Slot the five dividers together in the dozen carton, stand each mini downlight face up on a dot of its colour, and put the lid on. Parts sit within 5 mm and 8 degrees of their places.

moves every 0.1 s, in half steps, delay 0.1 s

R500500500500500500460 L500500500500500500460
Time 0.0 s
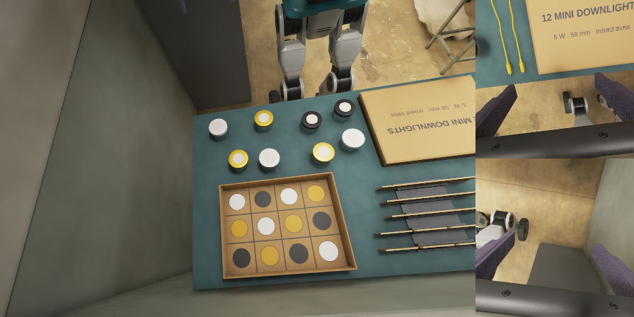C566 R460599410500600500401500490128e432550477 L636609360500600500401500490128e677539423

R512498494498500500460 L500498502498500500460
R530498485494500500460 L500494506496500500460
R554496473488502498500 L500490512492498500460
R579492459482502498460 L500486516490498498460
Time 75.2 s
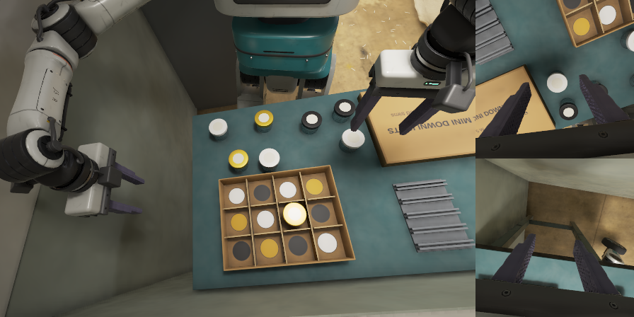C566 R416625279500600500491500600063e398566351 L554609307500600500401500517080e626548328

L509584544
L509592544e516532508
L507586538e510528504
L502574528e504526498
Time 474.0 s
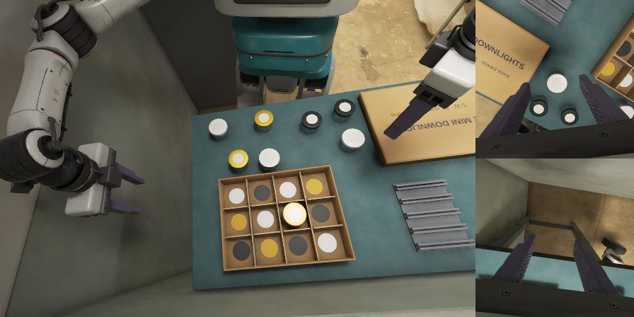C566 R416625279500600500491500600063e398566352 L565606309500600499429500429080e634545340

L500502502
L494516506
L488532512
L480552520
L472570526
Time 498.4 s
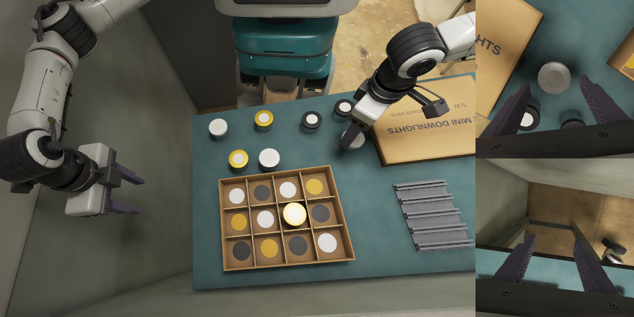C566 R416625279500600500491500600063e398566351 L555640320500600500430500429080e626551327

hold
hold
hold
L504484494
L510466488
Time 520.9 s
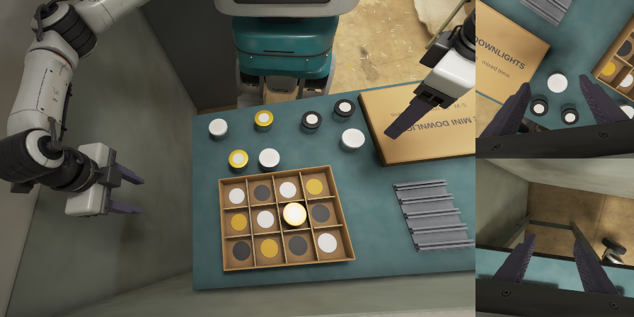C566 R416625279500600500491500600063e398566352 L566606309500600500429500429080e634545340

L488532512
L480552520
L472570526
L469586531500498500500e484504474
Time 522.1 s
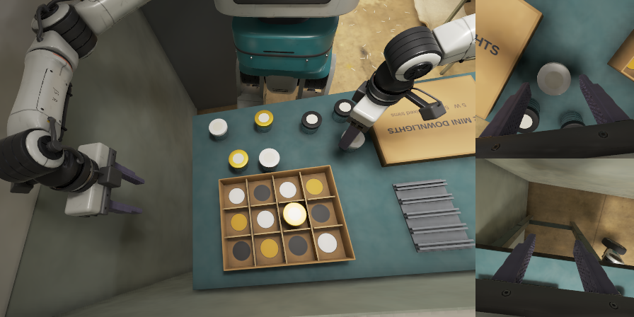C566 R416625279500600500491500600063e398566351 L555641320500600500430500429080e626550327

hold
L506484496
L510466490
L516446484
L522430478
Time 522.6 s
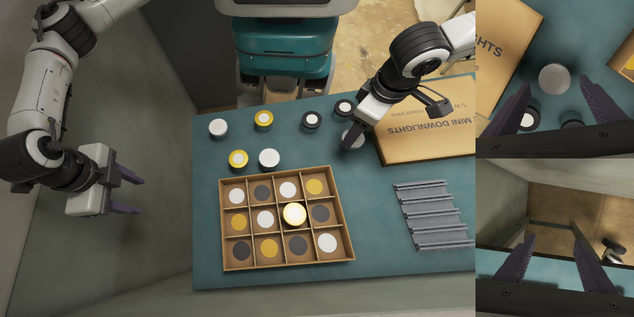C566 R416625279500600500491500600063e398566351 L556637319500600500430500429080e628550329

L526414474
L530406471
L528412474
L524426476
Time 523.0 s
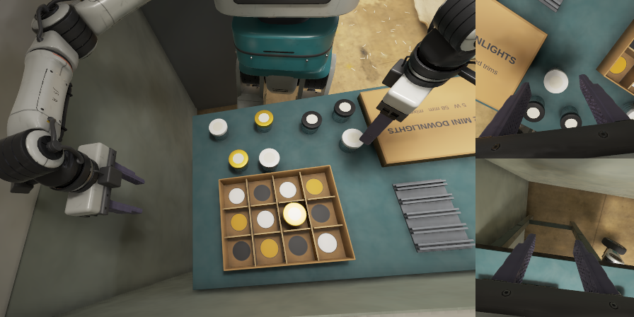C566 R416625279500600500491500600063e398566352 L561619313500600500430500429080e633548337

L518446482
L512464488
L506482494
hold
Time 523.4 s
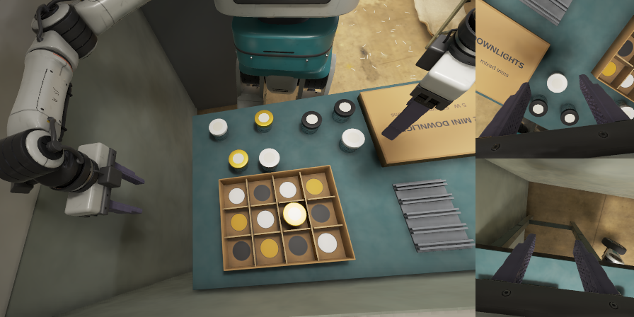C566 R416625279500600500491500600063e398566352 L565607310500600500430500429080e634546339

L500500500500500500500
L500500500
L498502500
L494514506e498494500
L488532512
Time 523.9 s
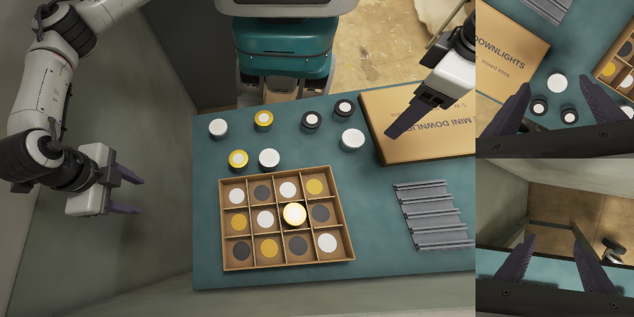C566 R416625279500600500491500600063e398566352 L565606309500600500430500429080e634546339

L480552520
L472572526
L469586531
L469590533e479508468
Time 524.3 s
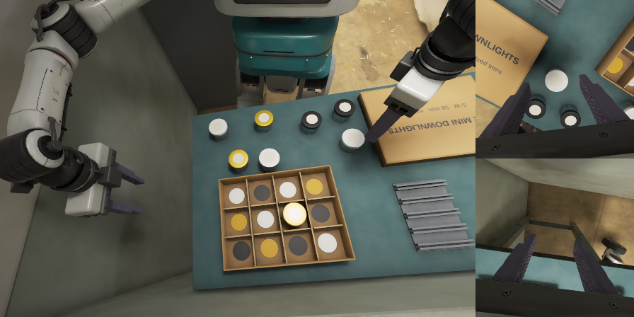C566 R416625279500600500491500600063e398566352 L560619314500600500430500429080e633547336

L472586528e479508468
L480574520
L488556510
L494538504
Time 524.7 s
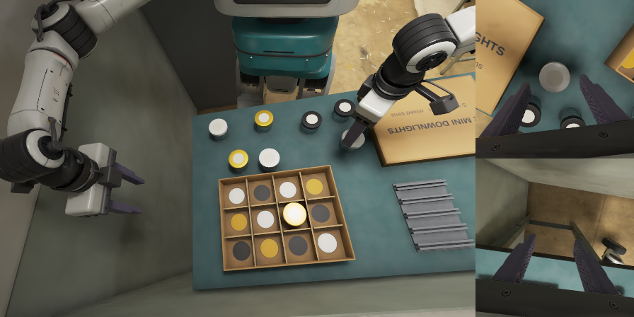C566 R416625279500600500491500600063e398566352 L555637320501600500430501429080e627549329

L498520502
hold
hold
hold
L504484494
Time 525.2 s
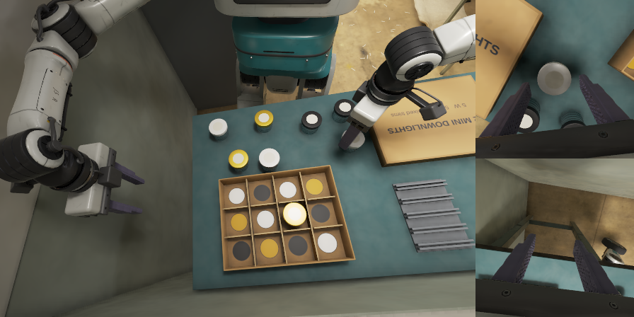C566 R416625279500600500491500600063e398566352 L555641320500600500430500429080e626551327

L510466490
L518446484
L522430478
L526414474e523482536
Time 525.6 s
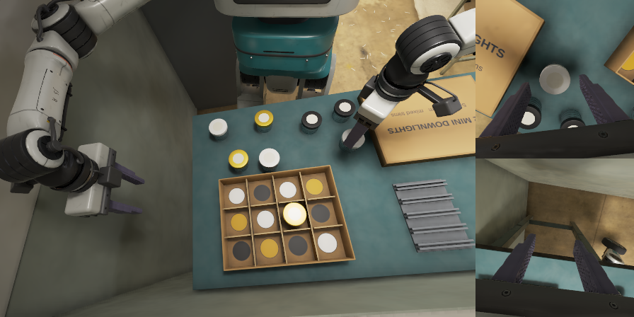C566 R416625279500600500491500600063e398566352 L557634318500600500430500429080e629550331

L530406471e519480534
L528412474e512482526
L524426478
L518446482
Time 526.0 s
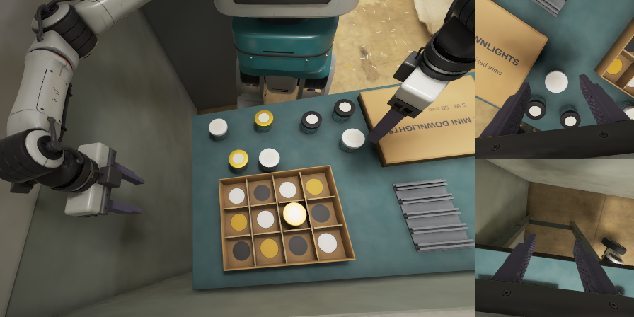C566 R416625279500600500491500600063e398566352 L563615312499600500430500429080e634547338

L512464488
L506482494
hold
hold
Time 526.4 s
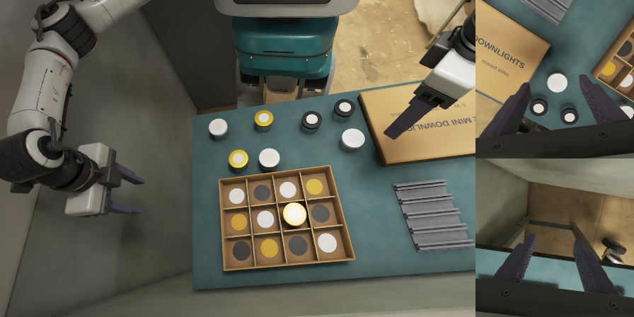C566 R416625279500600500491500600063e398566351 L566606309500600500430500429080e634546340

hold
L494514506
L486532512
L480554520
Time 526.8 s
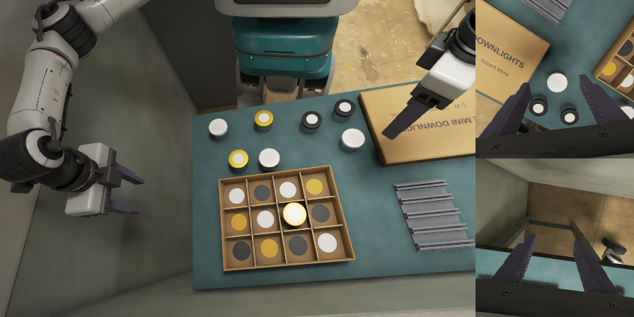C566 R416625279500600500491500600063e398566351 L565608310500600500430500429080e634546339

L472572526
L469586531e484506474
L469590533e477506468
L474584528e479512468
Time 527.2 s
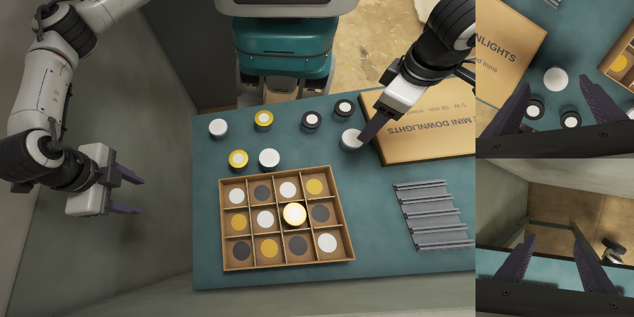C566 R416625279500600500491500600063e398566351 L559624316501600500430501429080e631547335

L480574520500502502500e479516470
L488556510
L494540504
L498520502
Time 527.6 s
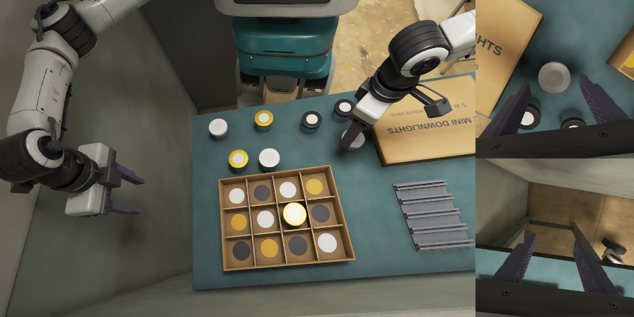C566 R416625279500600500491500600063e398566351 L555639320500600500429500429080e627550328

hold
hold
hold
L504486494
L510468490
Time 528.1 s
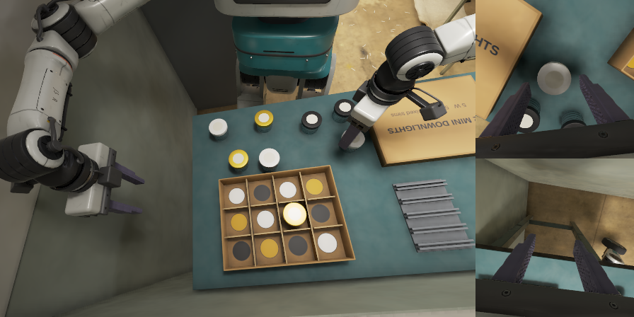C566 R416625279500600500491500600063e398566352 L555641320500600500429500429080e626551327

L518446484
L522428478
L526414474e523482536
L530406471e519480534
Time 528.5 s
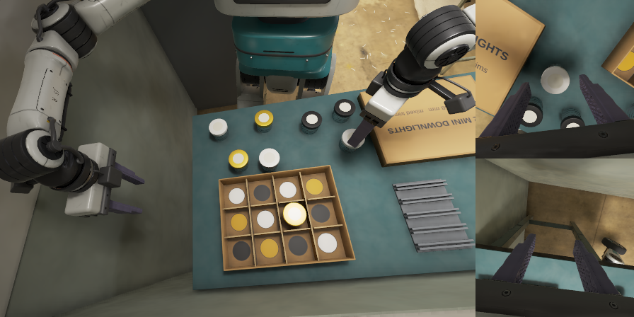C566 R416625279500600500491500600063e398566352 L558630317499600500429500429080e631549333

L528412474
L524426478
L518446482
L512464488
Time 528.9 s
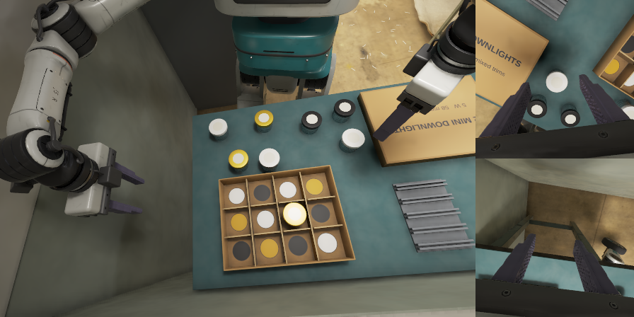C566 R416625279500600500491500600063e398566352 L564611311499600500429500429080e634546339

L506482494
hold
hold
hold
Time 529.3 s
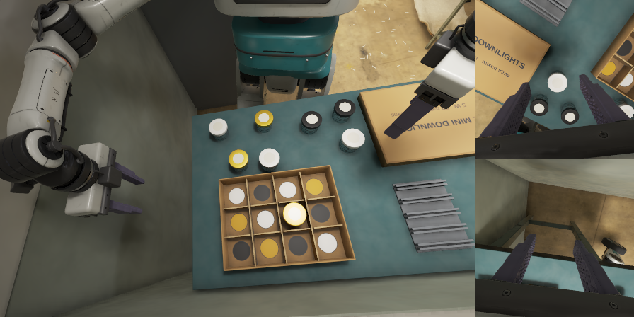C566 R416625279500600500491500600063e398566352 L566606309500600500429500429080e634546340

L494516506
L486534512
L478554520
L472570526e490502484
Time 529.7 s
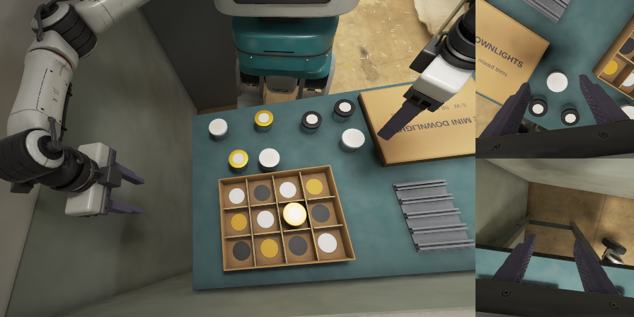C566 R416625279500600500491500600063e398566352 L564611311500600500429500429080e634546339

L471584531
L469590531
L472586526
L480574520
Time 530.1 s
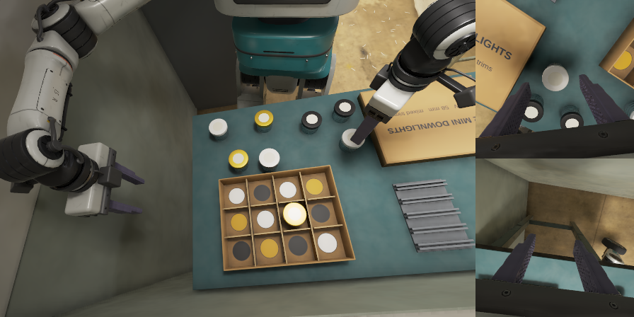C566 R416625279500600500491500600063e398566352 L557629318500600500429501429080e630548333

L488556512e484510478
L496538506
L498520502
hold
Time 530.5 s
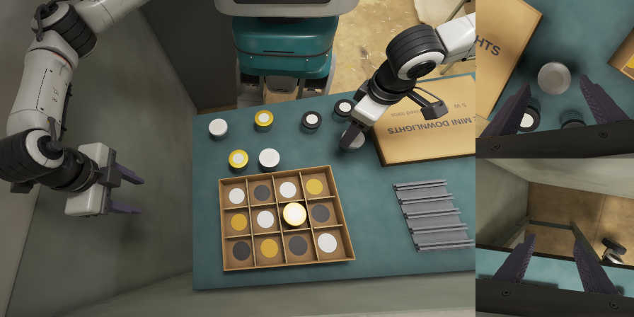C566 R416625279500600500491500600063e398566351 L555641320500600500429500429080e626550327

hold
hold
L506484494
L510466488
L516446484
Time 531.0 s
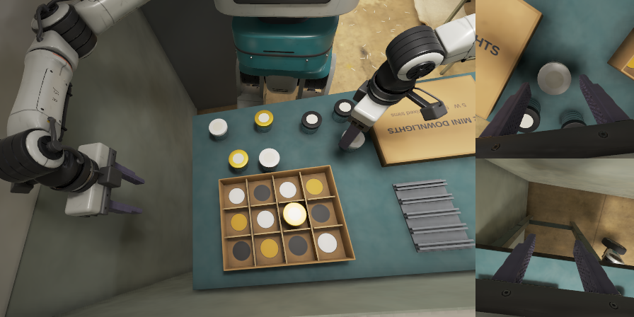C566 R416625279500600500491500600063e398566352 L555640320500600500429500429080e627550328

L522430480
L528414474
L529406469e519482534
L528412472e510480526
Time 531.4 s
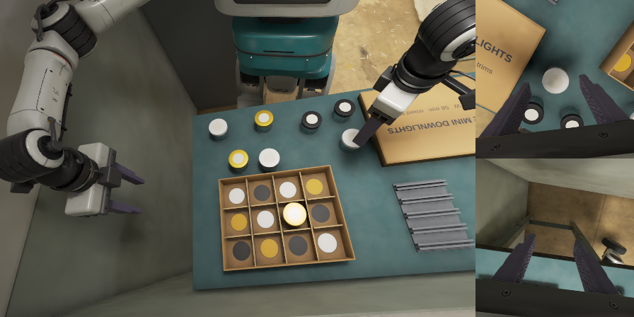C566 R416625279500600500491500600063e398566352 L560625315499600500429500429080e632549335

L524426478
L516446484
L512464488498498498500
L506482494
